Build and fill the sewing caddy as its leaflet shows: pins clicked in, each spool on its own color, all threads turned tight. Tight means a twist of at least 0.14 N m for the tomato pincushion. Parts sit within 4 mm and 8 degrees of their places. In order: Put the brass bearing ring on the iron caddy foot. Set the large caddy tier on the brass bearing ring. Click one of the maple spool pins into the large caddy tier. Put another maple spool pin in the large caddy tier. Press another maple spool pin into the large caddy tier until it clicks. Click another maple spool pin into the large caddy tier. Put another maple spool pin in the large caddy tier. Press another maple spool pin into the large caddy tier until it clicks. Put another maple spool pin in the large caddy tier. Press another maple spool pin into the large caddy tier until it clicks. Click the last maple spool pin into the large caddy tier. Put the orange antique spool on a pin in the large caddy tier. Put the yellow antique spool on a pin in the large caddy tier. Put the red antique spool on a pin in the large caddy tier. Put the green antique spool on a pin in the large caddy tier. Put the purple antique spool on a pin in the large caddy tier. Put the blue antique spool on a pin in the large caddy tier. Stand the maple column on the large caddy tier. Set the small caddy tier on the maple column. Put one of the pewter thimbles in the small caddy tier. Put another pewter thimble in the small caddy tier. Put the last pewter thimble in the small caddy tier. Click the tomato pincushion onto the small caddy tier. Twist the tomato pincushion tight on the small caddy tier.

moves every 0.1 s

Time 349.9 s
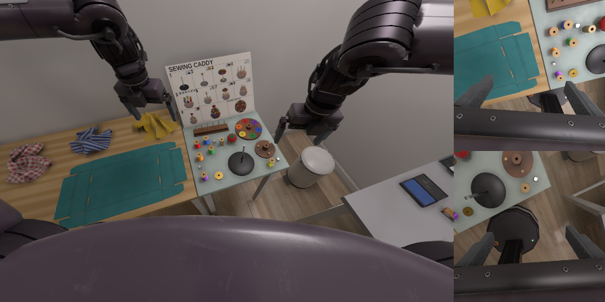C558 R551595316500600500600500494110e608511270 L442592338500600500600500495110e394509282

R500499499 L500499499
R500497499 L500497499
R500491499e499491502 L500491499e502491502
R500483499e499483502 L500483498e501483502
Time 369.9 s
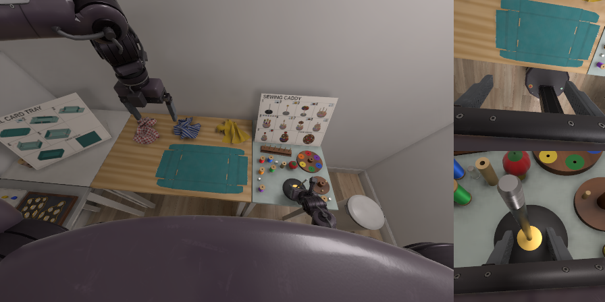C558 R591699314513580559598500478050e571615202 L442593338500600500600500495110e394509282

hold
hold
R500496496
R499492493500499500494
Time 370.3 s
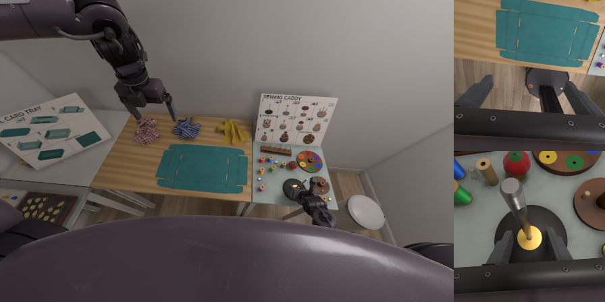C558 R591698313513580559598500478050e571614201 L442593338500600500600500495110e394509282

R499485488
R501478484500498500500
R509476482500496500500
R519478484500495500500
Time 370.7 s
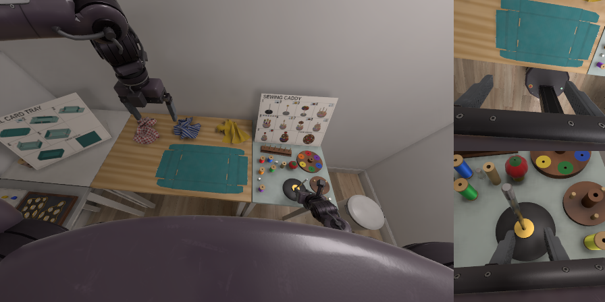C558 R594689307511580559598500482044e573610194 L442593338500600500600500495110e395509283

R530486491500494501500
R537495501500493501500
R536499517500491500500
R532500531500490500500
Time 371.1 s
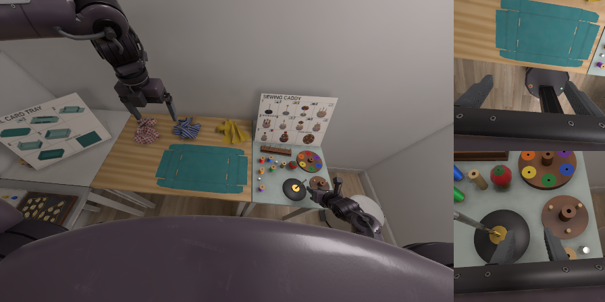C558 R609687311503580560600500495044e583608197 L442593339500600500600500495110e394509283

R525500540499490500500
R518500545499490500500
R514500547500489500500
R512500547500489500500
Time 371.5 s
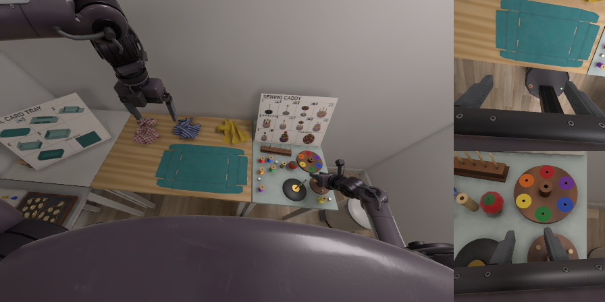C558 R617687331493580559599501511044e595610218 L442593338500600500600500495110e394509282

R512500547499491499500
R512500547499492499500
R511502544500493500500
R510505537500494500500
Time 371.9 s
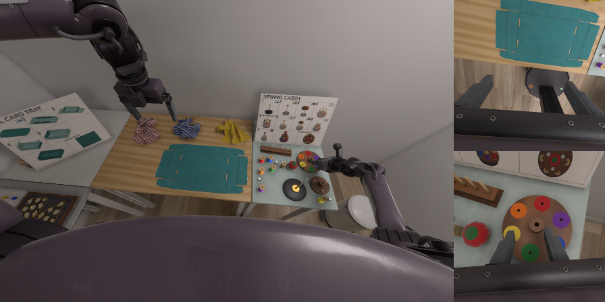C558 R622689351486581557597500523044e600607244 L442592338500600500600500495110e394509282

R506506524
R503506511
R500504502
R499500500
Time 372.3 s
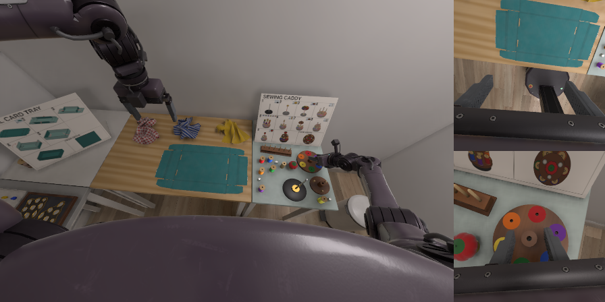C558 R624691356485581557597500525044e600604257 L442592338500600500600500495110e394509281

hold
hold
hold
hold
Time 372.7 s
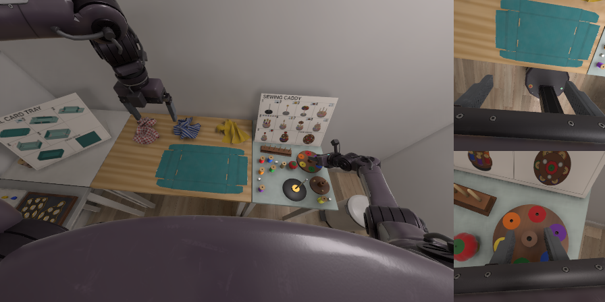C558 R624692356485581557597500525044e600604257 L442592338500600500600500495110e394509282

R498498498
hold
hold
R499498499
hold
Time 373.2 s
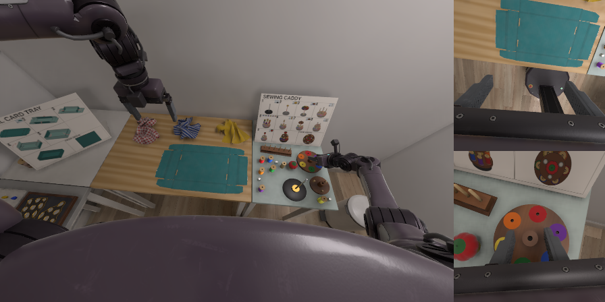C558 R624691356485581557597500525044e600604257 L442592338500600500600500495110e394509282

hold
R498504499
R498509499
R499515499
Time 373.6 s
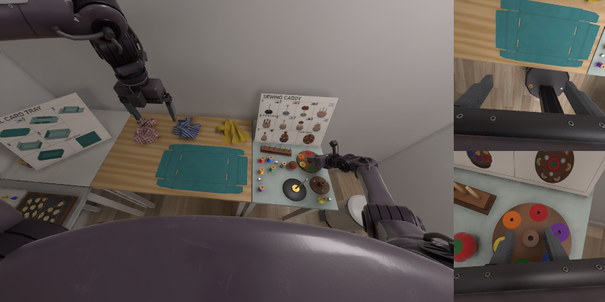C558 R624695356485581557597500525044e599604259 L442592338500600500600500495110e394509282

R499518499500499500460
R499513499500499500460
R499506499500500499460
hold
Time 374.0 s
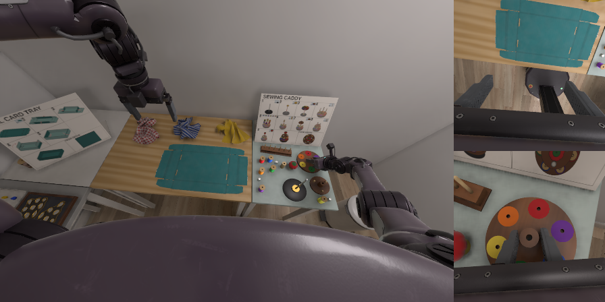C558 R624700356485581557597500525028e597601266 L442593338500600500600500495110e394509281

R499498497500500500467
hold
hold
hold
hold
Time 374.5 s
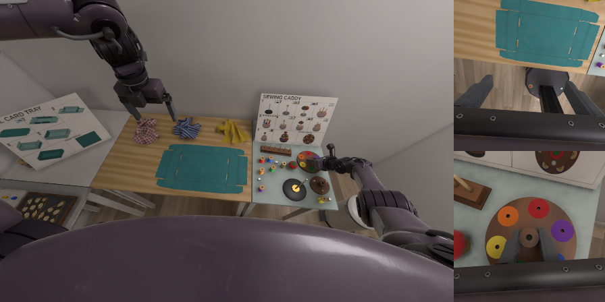C558 R624700356485581557597500525027e597601267 L442592338500600500600500495110e394509282

hold
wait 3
R498497498
hold
hold
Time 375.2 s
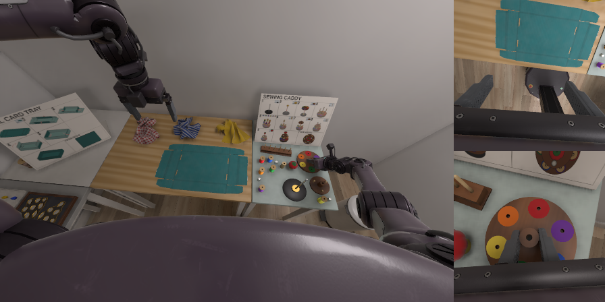C558 R623700356485581557597500525027e597601266 L442592338500600500600500495110e394509282

hold
R499493498
R499487498500501500500
R499478498500504500500
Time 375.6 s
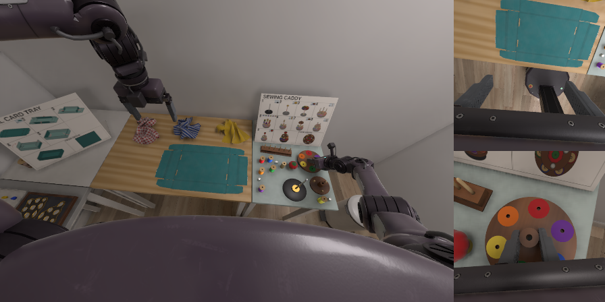C558 R624698356485581557597500525027e598603262 L442592338500600500600500495110e394509281

R498470498501508500500
R498465498501512500500
R498462499501515500500
R498463500501517500500
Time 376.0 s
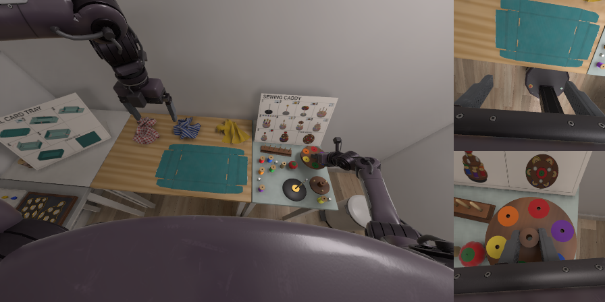C558 R623684356496581559600500507027e599608247 L442592338500600500600500495110e394509282

R498466499500518500500
R496468497500519500500
R494470494501519500500
R492474490501518500500
